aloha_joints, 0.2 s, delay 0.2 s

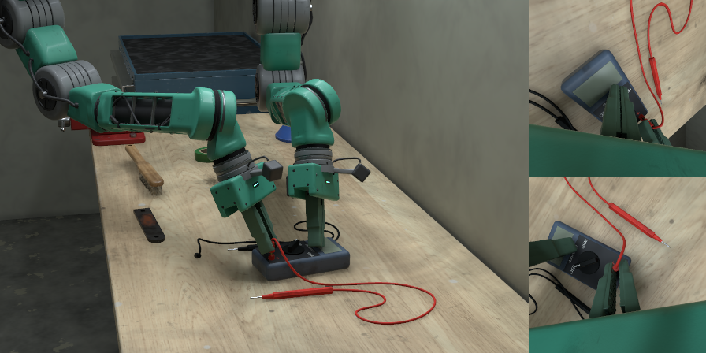R joints -35 -15 45 68 162 86 -39, 438 109 43, 29 35 -89, 76 -65 0, 8. L joints -6 -19 3 119 154 92 30, 422 189 32, 44 -7 -90, 69 -61 39, 0. Torso joints 416. Camera 1702 -193 609, -92 21 -32, 22 97 0
[-0.098, -0.326, 0.049, 2.075, 2.693, 1.601, 0.523, 0.00, -0.620, -0.265, 0.791, 1.187, 2.826, 1.497, -0.689, 0.08, 0.416]

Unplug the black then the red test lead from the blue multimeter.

[-0.101, -0.332, 0.030, 2.051, 2.695, 1.575, 0.540, 0.00, -0.621, -0.286, 0.839, 1.230, 2.793, 1.575, -0.710, 0.00, 0.416]
